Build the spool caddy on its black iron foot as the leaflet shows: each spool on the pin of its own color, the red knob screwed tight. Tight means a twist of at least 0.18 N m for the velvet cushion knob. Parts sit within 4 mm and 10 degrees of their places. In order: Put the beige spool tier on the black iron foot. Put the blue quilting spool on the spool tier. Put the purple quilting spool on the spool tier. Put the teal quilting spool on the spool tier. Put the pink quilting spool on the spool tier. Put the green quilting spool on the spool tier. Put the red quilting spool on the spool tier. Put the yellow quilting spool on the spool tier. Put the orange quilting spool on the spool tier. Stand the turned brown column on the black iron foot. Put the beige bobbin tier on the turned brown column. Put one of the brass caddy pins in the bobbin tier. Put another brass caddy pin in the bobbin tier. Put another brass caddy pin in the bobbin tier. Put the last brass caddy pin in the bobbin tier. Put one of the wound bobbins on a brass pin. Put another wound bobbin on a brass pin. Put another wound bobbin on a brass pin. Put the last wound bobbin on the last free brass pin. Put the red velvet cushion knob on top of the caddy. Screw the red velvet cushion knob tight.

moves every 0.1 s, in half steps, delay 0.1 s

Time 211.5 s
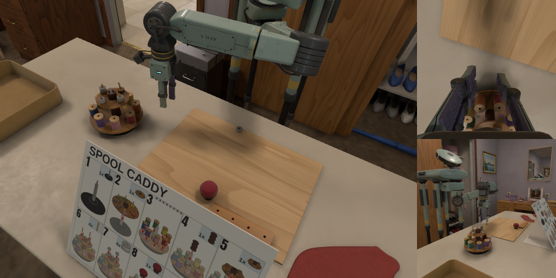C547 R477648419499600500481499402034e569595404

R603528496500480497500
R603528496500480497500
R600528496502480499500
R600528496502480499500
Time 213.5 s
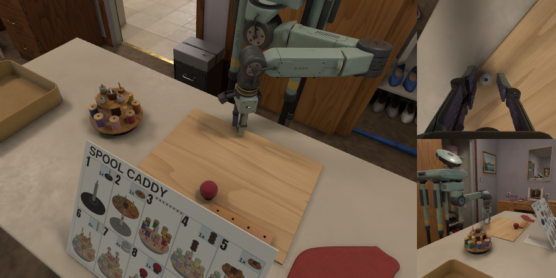C547 R532673417500600500515500401034e621613433

hold
hold
R500500500500500500478
hold
hold
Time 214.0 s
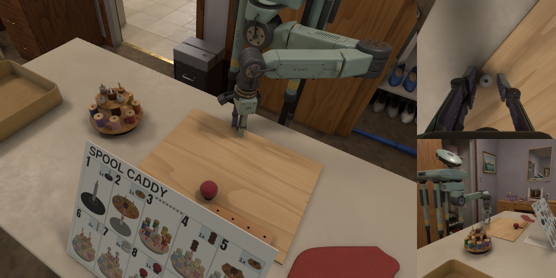C547 R532674417500600500515500401033e621613433

hold
hold
hold
hold
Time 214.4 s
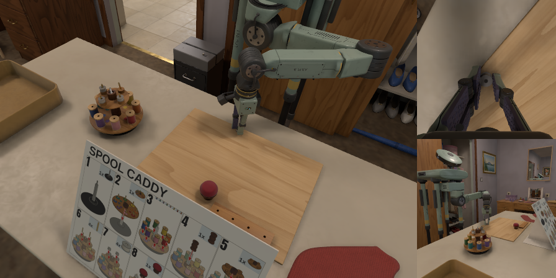C547 R532674417500600500515500401019e621613433

R500500500500500500491
hold
hold
hold
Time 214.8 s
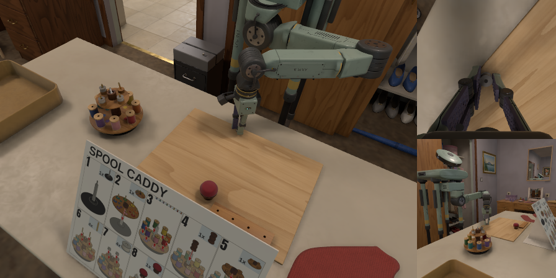C547 R532674417500600500515500401018e621613433

hold
R490484503
R473466504
R445458509
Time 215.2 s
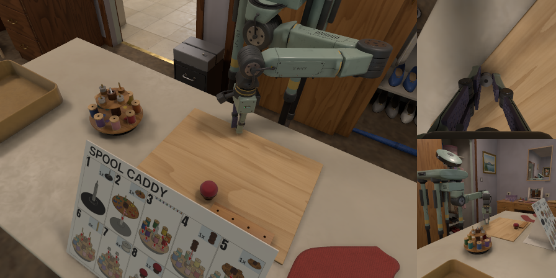C547 R529670418500600500515500401018e619611430

R419456513500498500500
R406458515
R401460516500498500500
R398460518501498502500
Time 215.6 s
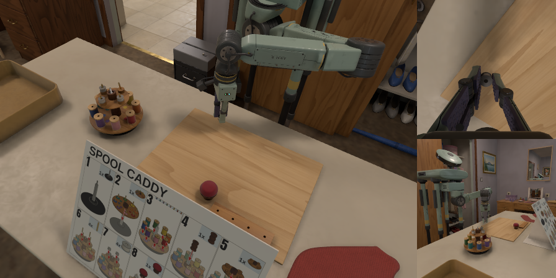C547 R510661421501600500516500401018e600602416

R398462518501498502500e394472450
R396462520501498502500
R396464520498498501500
R398464518498496501500
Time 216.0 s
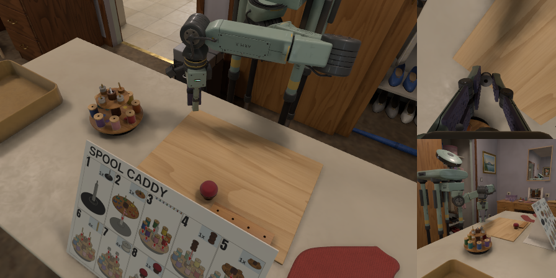C547 R488653425501600500518500402018e576595406

R399466517
R397464517501498502500
R397464517500498503500e396484498
R399464517500498503500e394508496
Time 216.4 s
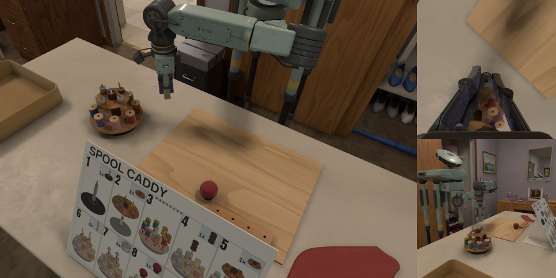C547 R466645429500600500520500402018e552589405

R399466517498498501500e394512502
R397468517500498500500e393500515
R402472518e402488525
R413478515500498503500e418490526
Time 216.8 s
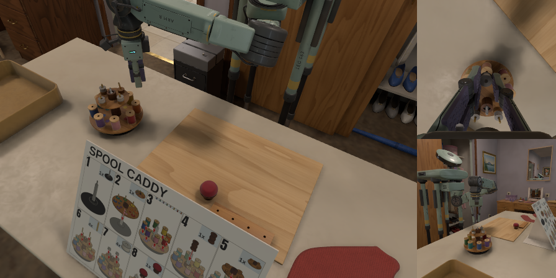C547 R444638432501600501521501402018e530590407

R425486512e431496524
R451502507
R473512504498500501500
R492512499
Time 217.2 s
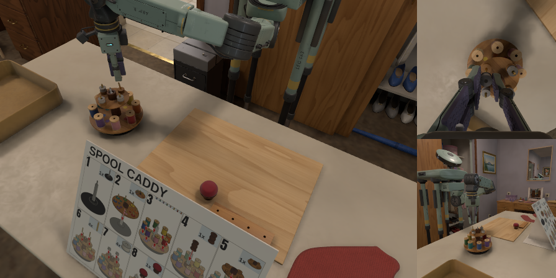C547 R432637434500600500522500402018e519590411

hold
hold
R500500500
hold
R500504500
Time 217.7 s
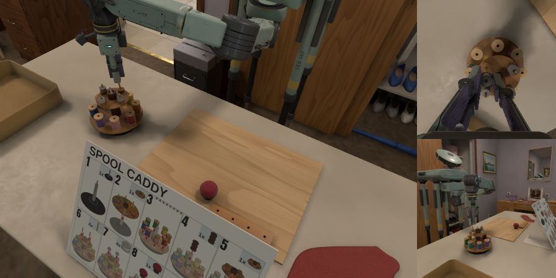C547 R432638434500600500522500402018e519590411

R501508502
R501510502
R500508500
R500508500
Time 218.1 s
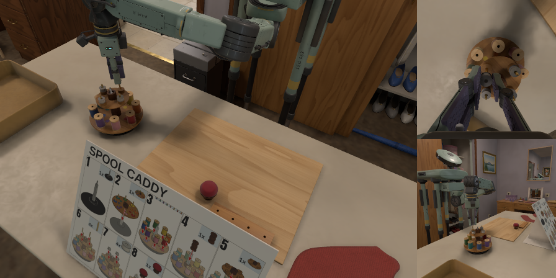C547 R432640434500600500522500402018e519591410

R500508500
R500506500
R500504500
R500504500
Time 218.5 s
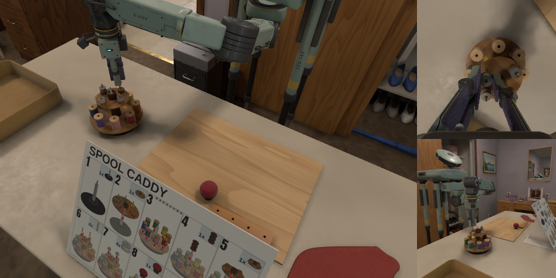C547 R432641434500600500522500402018e519591410

R500506500
R500506500
R500506500
R500506500
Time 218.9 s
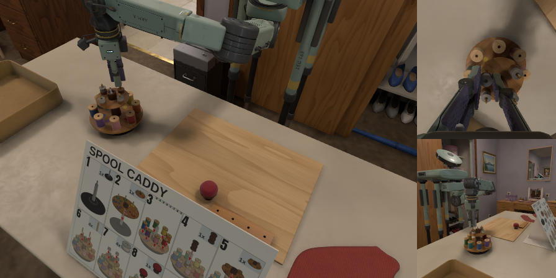C547 R432642434500600500522500402018e519592410

R500508500
R502510499
R502510499
R503508500
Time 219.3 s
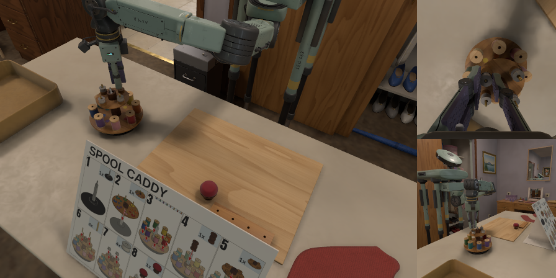C547 R432644434500600500522500402018e519593409

R501508502
R500510500
R502510499
R502510499
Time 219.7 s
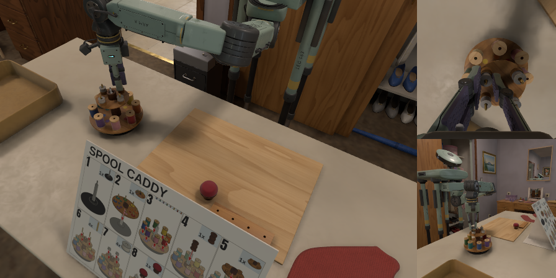C547 R433646434500600500522500402018e519594409

R503508500
R502506499
hold
hold
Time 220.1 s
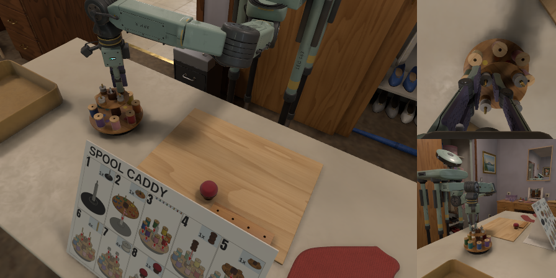C547 R433647434500600500522500402018e520594409

hold
R500500500500500500510
hold
hold
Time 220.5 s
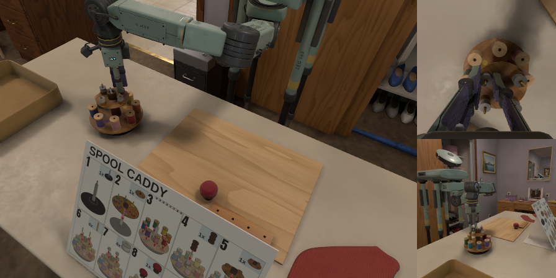C547 R433647434500600500522500402022e520594409

hold
hold
hold
hold
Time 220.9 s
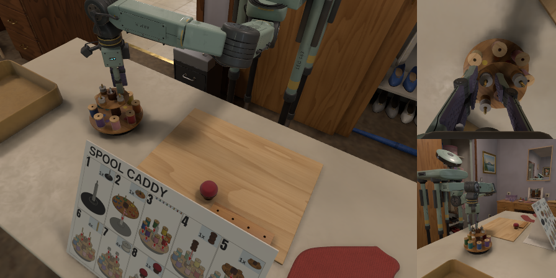C547 R433647434500600500522500402028e520594409

hold
R503482498500496500500
R511460492500492500536
R535448477500484500500
R558452461500476500500
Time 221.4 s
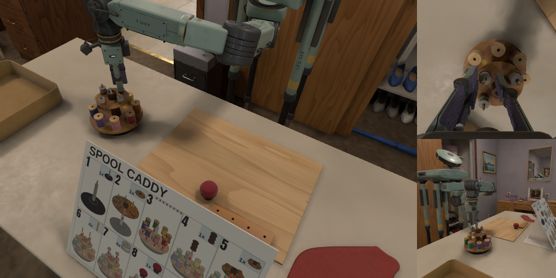C547 R435642433500600500526500403030e523591409

R576472448500468500500
R586492442500464500500
R584506443502464499500
R580514443502464499500
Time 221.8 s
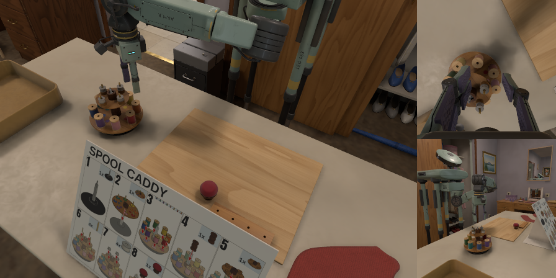C547 R452637422499600500548500412061e543588406

R577518443502462499500
R572518442500462497500
R569518439500462497500
R568520437499462498500
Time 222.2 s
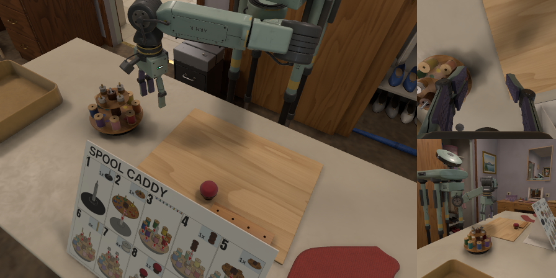C547 R468641410500600500571500429064e560588405

R564520435500464500500e562512505
R559518434500464500500e555514505
R554516430500464500500
R553518426499462498500
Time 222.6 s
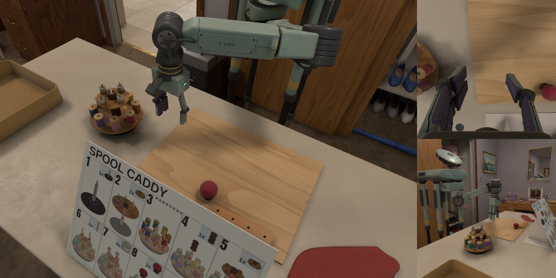C547 R481645395499600500587501451064e573591407

R552518424499462498500
R549520421500462500500
R548520415500464500500
R547520410499464498500
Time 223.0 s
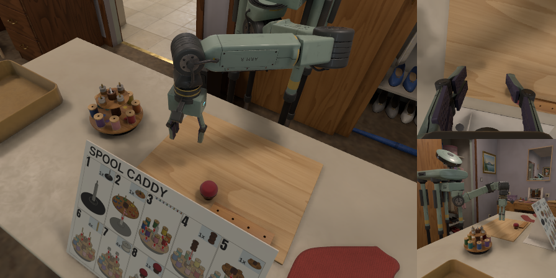C547 R492649379499600501597501478064e579593408

R547524408499464498500
R545526412500468500500
R537526425498474501500
R529528438497480500500
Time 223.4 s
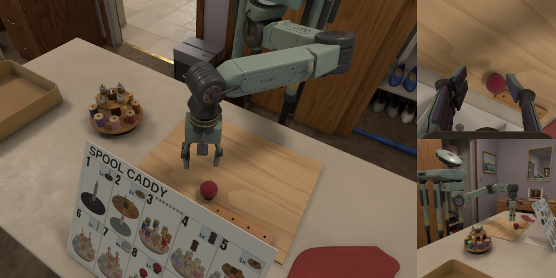C547 R503654360500600501600500503064e579597407

R518526460497488500500
R509524481
R503514493
hold
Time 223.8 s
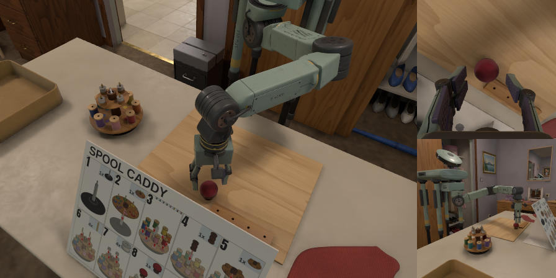C547 R506659352499600500599500510064e579599406

hold
hold
hold
R498514504
R497530507
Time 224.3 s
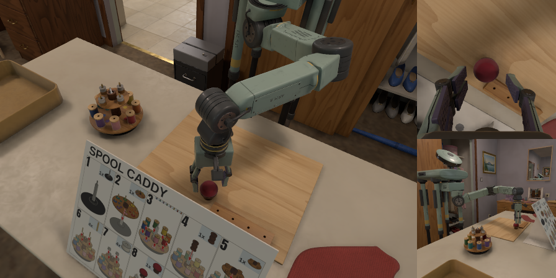C547 R506660352500600500599501510064e579600406

R499534506
R501530502
R500526500
R500522500
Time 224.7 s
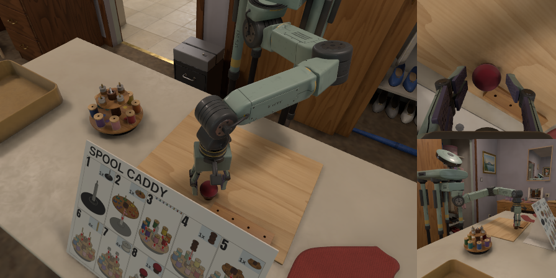C547 R506666353500600500599500510064e580603405

hold
hold
R500500500500500500481
R500500500
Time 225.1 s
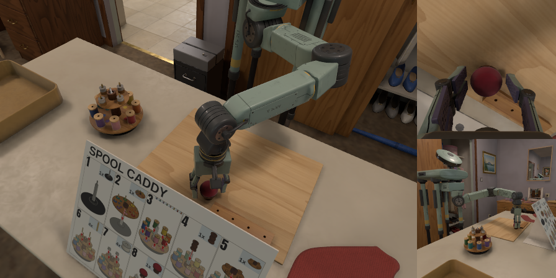C547 R506668353500600500599500510064e580603405

hold
hold
hold
hold
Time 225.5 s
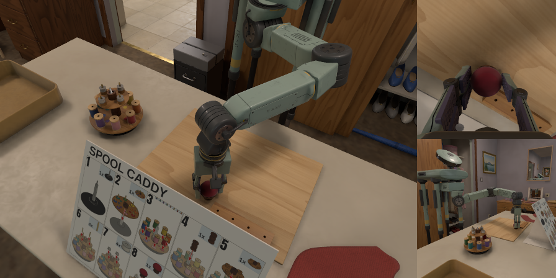C547 R506669353500600500599500510048e580603405

hold
R500500500500500500496
hold
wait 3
R489484505
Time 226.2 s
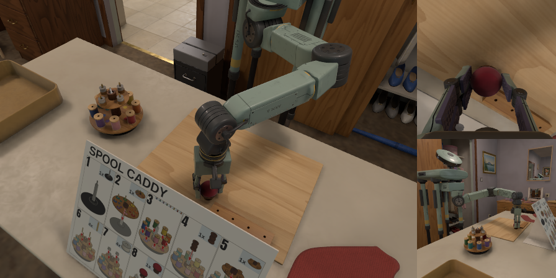C547 R506669353500600500599500510048e580603405

R478468513
R452458526500498500500
R432458539500496500500
R418460546502494499500
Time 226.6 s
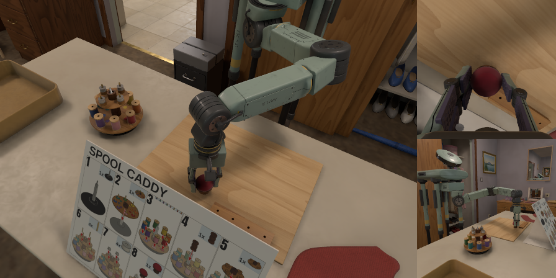C547 R499662357499600500599501511048e575599405

R413462547502494499500
R413464547500494500500
R409464552498494501500
R413466557500492500500
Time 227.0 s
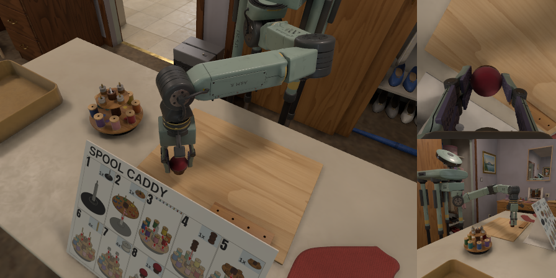C547 R477653369500600500599500516048e561594404

R418466558500492500500e438488500
R421466561501492502500e441488503
R423466564501492502500
R429466570500494500500
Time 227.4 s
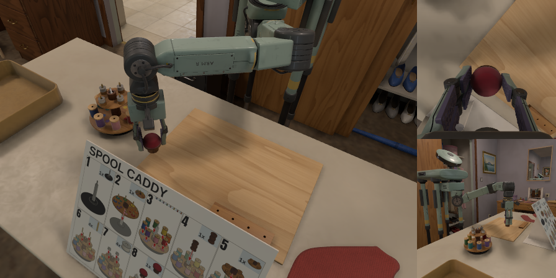C547 R462646380500600500598500522048e548590404

R430464574500494500500e441494507
R435466578500492500500e442506504
R439468580500492500500
R442468585501494502500
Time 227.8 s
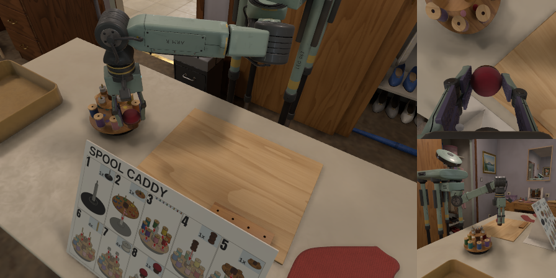C547 R447639396500600500596500527048e535589406

R444466586501494502500
R447470584500494500500
R447474584500494500500
R453482575500496500500
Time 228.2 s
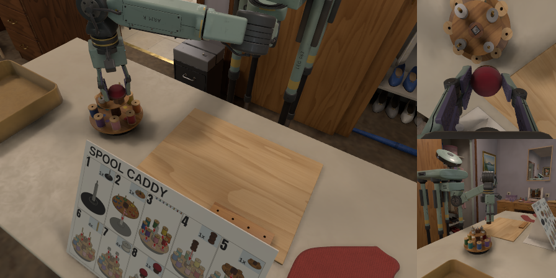C547 R435632414500600500595500531048e523584412

R462490561501496502500
R476504539
R489512520
R496510508
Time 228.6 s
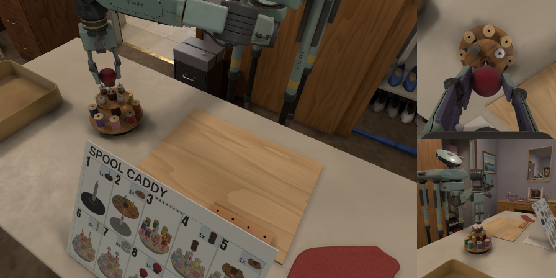C547 R428631426500600500594501534048e517583414

R498504501
hold
hold
hold
R499502498499500498500
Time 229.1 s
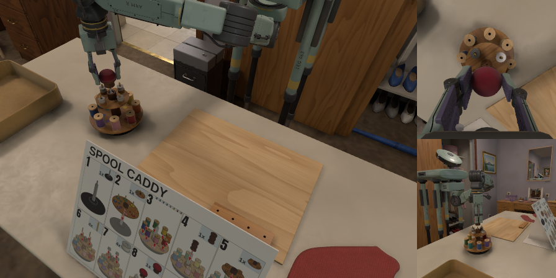C547 R428632426499600500594501534048e517584414

R497504500
R497508500
R500510500
R500512500
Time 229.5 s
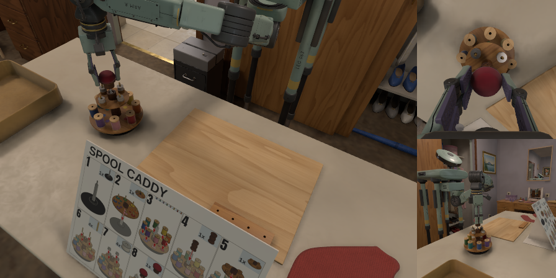C547 R427634426500600499594500534048e516584414

R500510500
R500510500
R500510500
R500500500
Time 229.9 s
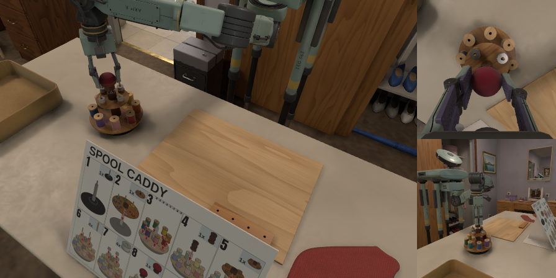C547 R427635426500600499594501534048e516585414

hold
hold
hold
hold
hold
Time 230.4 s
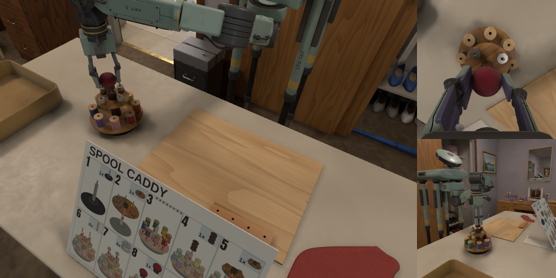C547 R427635426500600499594500534048e516585414

hold
R500502500
R500504500
R500508500
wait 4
R501508502
R502506499
hold
R499508498
